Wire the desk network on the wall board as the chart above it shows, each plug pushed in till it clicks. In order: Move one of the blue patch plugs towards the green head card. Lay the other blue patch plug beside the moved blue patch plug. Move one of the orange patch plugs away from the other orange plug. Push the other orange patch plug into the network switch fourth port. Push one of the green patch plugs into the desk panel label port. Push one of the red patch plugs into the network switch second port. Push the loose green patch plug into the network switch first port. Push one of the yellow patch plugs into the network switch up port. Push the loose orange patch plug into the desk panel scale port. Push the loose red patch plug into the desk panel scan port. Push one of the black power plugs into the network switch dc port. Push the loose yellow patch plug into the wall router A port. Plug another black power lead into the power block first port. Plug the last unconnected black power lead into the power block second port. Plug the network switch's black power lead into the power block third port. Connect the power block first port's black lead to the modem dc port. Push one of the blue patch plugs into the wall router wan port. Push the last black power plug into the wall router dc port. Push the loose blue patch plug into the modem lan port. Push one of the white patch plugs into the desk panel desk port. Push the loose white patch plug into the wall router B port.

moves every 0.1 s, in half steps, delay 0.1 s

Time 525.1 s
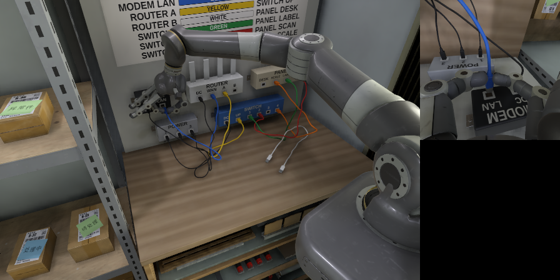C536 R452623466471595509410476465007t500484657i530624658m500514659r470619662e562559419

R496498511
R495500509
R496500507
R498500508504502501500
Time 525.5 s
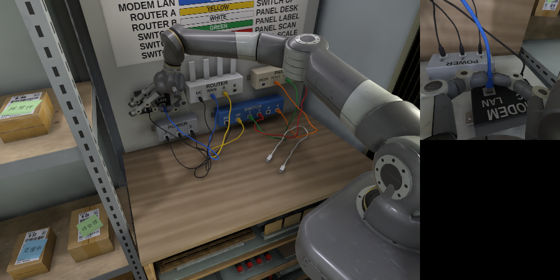C536 R451623468471595508410476464007t500484657i530624658m500514659r470619662e559559418

R500496508515506507500i500503497r500507494
R500494508528508511500e549498511
R500490508534510513500e551498510
R500488508533510515500r500506494
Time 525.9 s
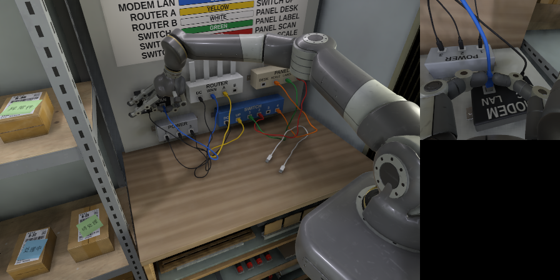C536 R450624469467592523410477464007t500484658i530624658m500514659r470624658e564559419

R500486508535510515500
R499486510533508515500r500502498
R498484514522504509500
R499482516
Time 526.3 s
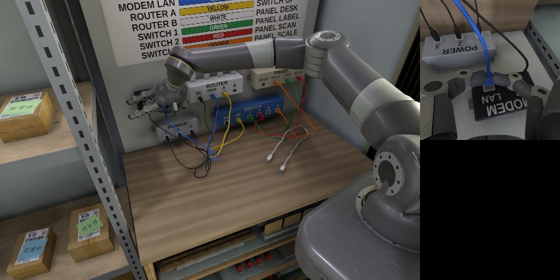C536 R450624469461581544409476465007t500483659i530624658m500513659r470625657e573558420

R498480518
hold
hold
R501482511
R505482504
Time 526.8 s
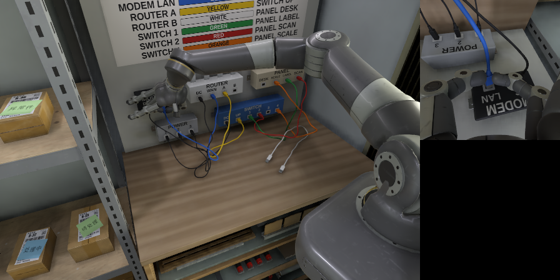C536 R450624469461581545409476465007t500483659i530624658m500513659r470625657e573558420

R506484500506500500500
R506486500508502496500
R503490503506502494500
R496504505502500494500
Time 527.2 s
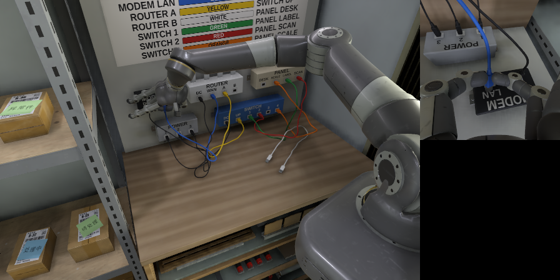C536 R451622469462580547409478465005t500484658i530624658m500513660r470625657e573556420

R496502507
R495498509
R494498513499500502500e499514502
R495498517499500504500
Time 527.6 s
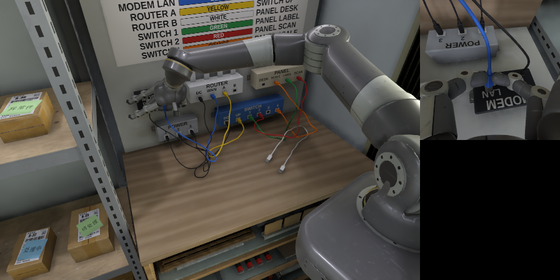C536 R450622470465580548408481465005t500484658i530624658m500513660r470625657e571555420

R498498518499500504500
hold
hold
R498496512
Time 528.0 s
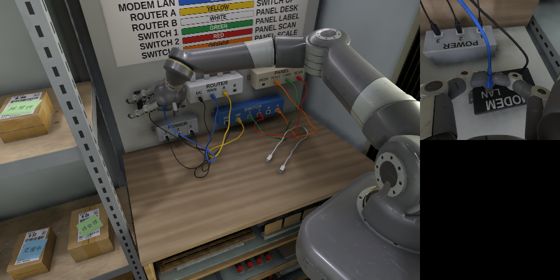C536 R450622470463580547409478465005t500484658i530624658m500513660r470625657e572557420

R500498506
R503498497498500499500
R507500485496498499500
R511502466489494495500
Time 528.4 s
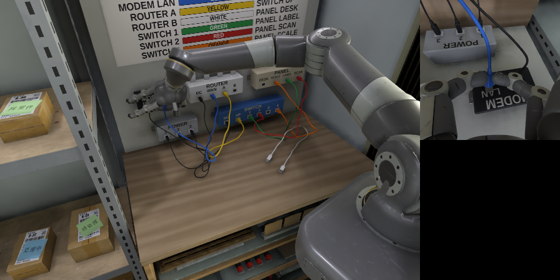C536 R450622469463580548409478465005t500484658i530624658m500513660r470625657e573556420

R512502449483490493500
R512506441482486492500e510500501
R513512437478482489500e506504502
R511518432479476487500e504506501
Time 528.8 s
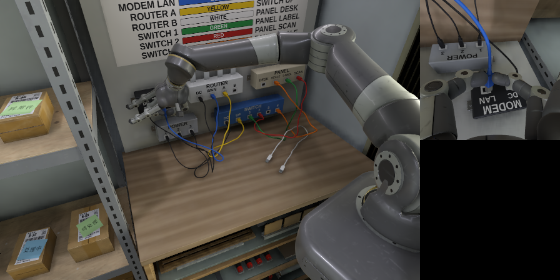C536 R453623459463586537411479460005t500484658i530624658m500513660r470625657e575555420

R509526430483472488500e501510503
R510536428485468487500e501514503
R510542428487464488500
R508544427489462488500
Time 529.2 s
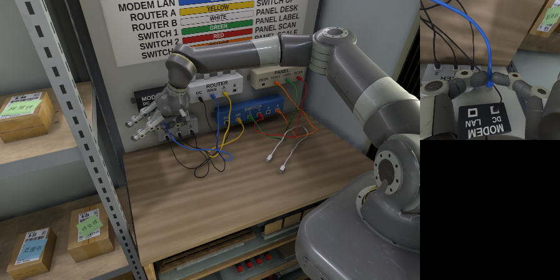C536 R455629443466593518419481445005t500484658i530624657m500513660r470625657e576557420

R510544428492462487500
R509546430493462487500e485518502
R506548433493464487500e479524502
R506552441495466490500
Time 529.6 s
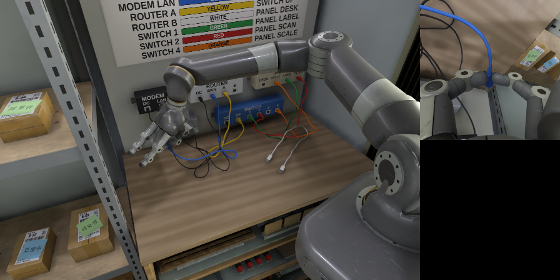C536 R457639427472596503437484424005t500484658i530624657m500513660r470625657e574560421

R503556449496468492500
R502562454497470495500
R499562462499472496500e479530500
R499562464501474496500e479536500
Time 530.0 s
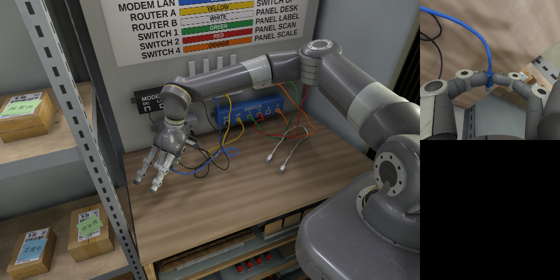C536 R458652415479598494457485411005t500484658i530624657m500513660r470625657e570564421

R500556466501476498500
R502542473501480498500
R501524484500488500500
R500512492
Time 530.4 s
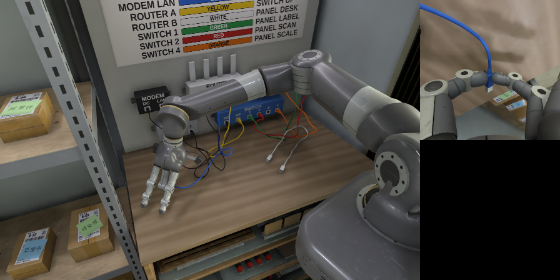C536 R458664408483598491474487404005t500484658i530624657m500513660r470625657e566570421

R501502498498500499500
hold
R499498502500500500500
R500500500500498500500
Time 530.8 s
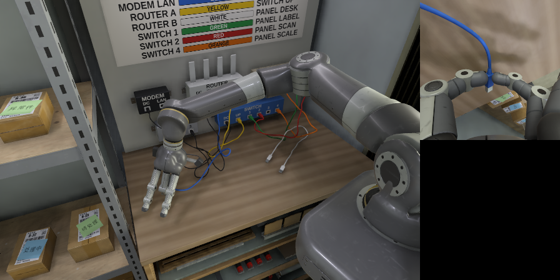C536 R458665407483598490476486404005t500484658i530624657m500513660r470625657e565571420

R501502496500488500500
R502504492499476497500
R504504487499460497500e482498497
R506506481499444496500e476498495
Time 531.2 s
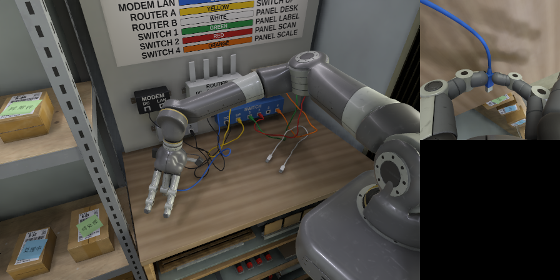C536 R459666406485598488486486402005t500484658i530624657m500513660r470625657e564571420

R508508480499436496500e473496494
R507508479499436496500e465490491
R507508477500436494500e464488489
R507508479502438494500e464488489
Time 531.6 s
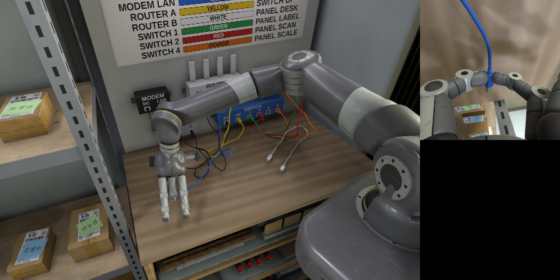C536 R460668401495598483531485406005t500484658i530624657m500513660r470625657e558570419

R505514483501448496500
R504520487501460496500
R504526493501478498500
R501522498500494500500
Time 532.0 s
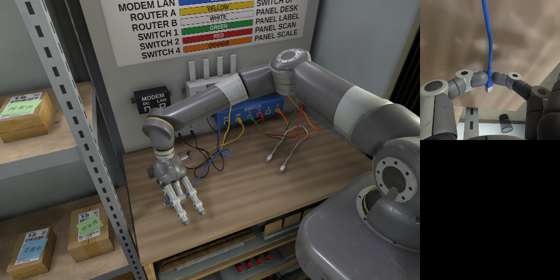C536 R462671397505599484566484426005t500484658i530625657m500513660r470625657e551568416

R502516501
R500508500500500500500
R499504497
hold
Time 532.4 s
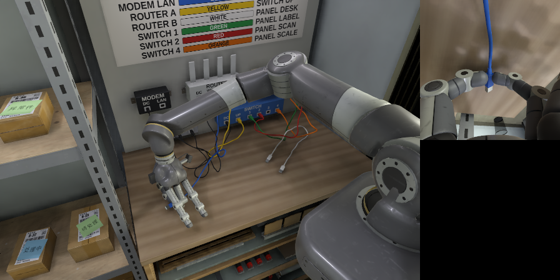C536 R462675397506598484568484428005t500484658i530625657m500513660r470625657e550570416

hold
hold
Rt500510494i500501499m500484491r500501499
Rt500499500i500501500m500499500r500501500
Rt500498500m500501500r500501500
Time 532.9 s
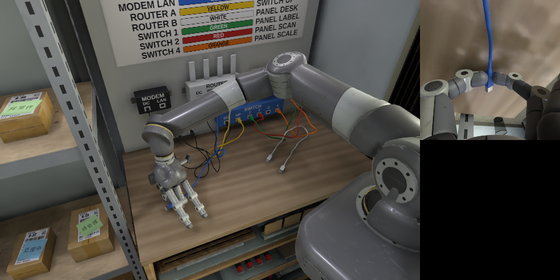C536 R462675397506599484568484428005t500484658i530624657m500513660r470625657e550570416

Rt500497500m500503500
Rt500496500i500499501m500504500
Rt500493500m500508499r500499501
Ri500501500
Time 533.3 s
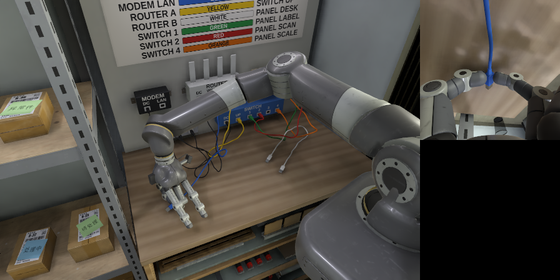C536 R462675397506599484568484428011t500482658i530624657m500516661r470626656e550570416

Rt500496500m500504499
Rt500499500m500501500
hold
hold
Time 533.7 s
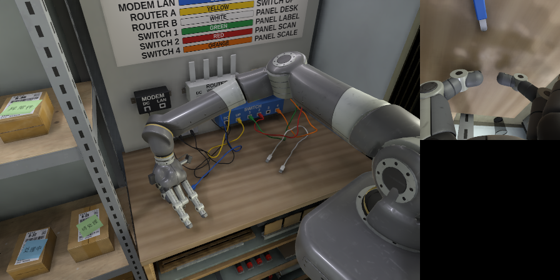C536 R462675397506599484568484428022t500477658i530624658m500521660r470625657e550570416

hold
R500504500501500503500
R502506501501500509500
R502508501500500513500
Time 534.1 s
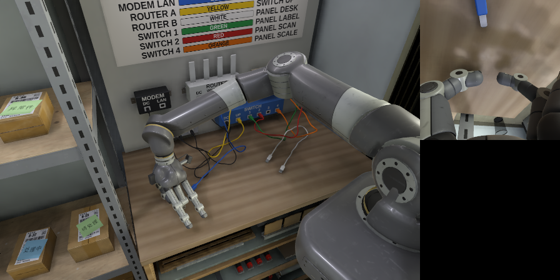C536 R462675397505599484568485428021t500477658i530624658m500521660r470625657e550570416

R501510503500502513500
R500508500500502508500e525518508
R500504500499500504500e513514504
R500502500
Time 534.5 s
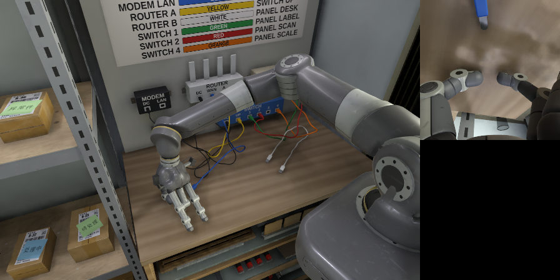C536 R462677397497599484568491428021t500477658i530623658m500521660r470625657e556573418

R500502500500500500500
Rt500500501
hold
hold
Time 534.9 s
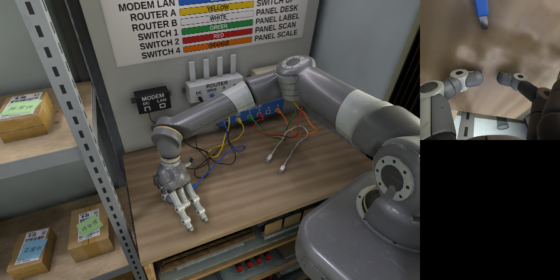C536 R462677397496599484569491428021t500477657i530623658m500521660r470625657e556573418

R500492500
R500482500
R500466500
R502454501
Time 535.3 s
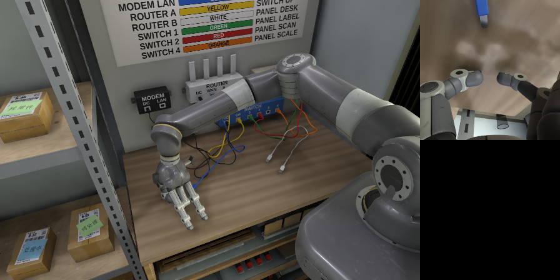C536 R462674397496599484569491428021t500477658i530623658m500521660r470625657e556572418

R509450511500498500500
R520454523500496500500e530472505
R532464539500494500500e536482507
R544478554498492499500e544484507
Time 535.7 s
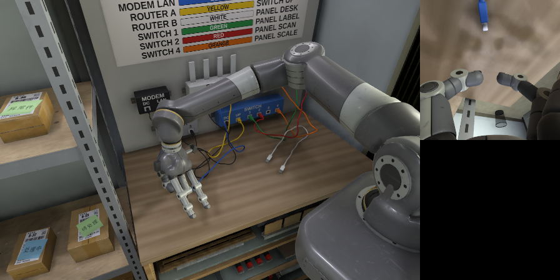C536 R465664401496599485570492429021t500477658i530623658m500521660r470625657e560565419

R547490559498492499500e542490507
R546498554500492500500e538494506
R536500540500492500500
R521500526
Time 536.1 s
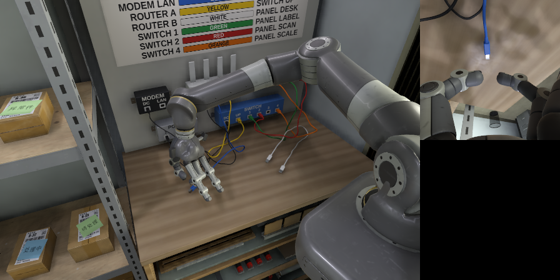C536 R475662413497599484575492434021t500477658i530623658m500521660r470625657e570562421

R508500513
hold
hold
hold
R505512506491504508500t500498500m500501500
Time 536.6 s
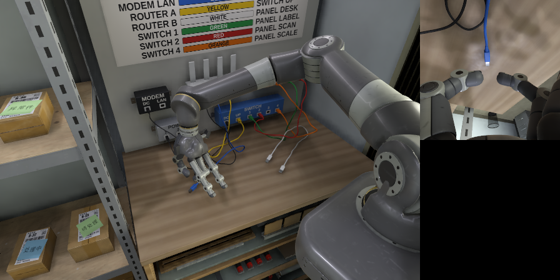C536 R477662415497599483575491435021t500477658i530623658m500521660r470625657e572562421

R508528513481510515500
R512546516474514521500
R510556514474516523500e566594502
R504550508482510517500e545580497
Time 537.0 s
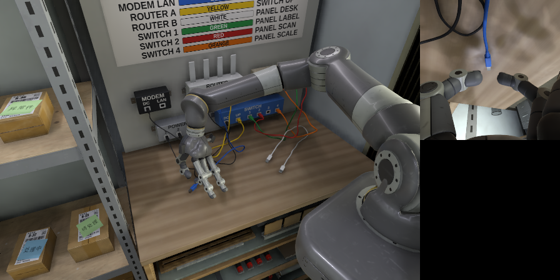C536 R478667417486595472572490431023t500475658i530623658m500522660r470625657e580571422

R499538502493504508500
R499524497
R499514497
R500506500500500500500
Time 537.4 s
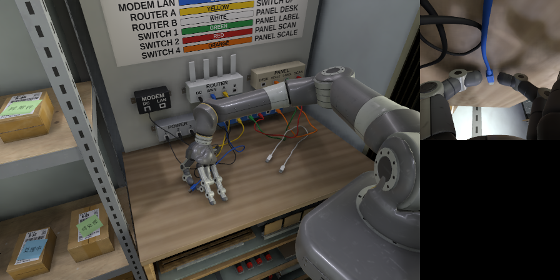C536 R478676418478591465569490429024t500475658i530623658m500522660r470625657e586583422

hold
hold
R502500501t500505501m500495500
R502498501
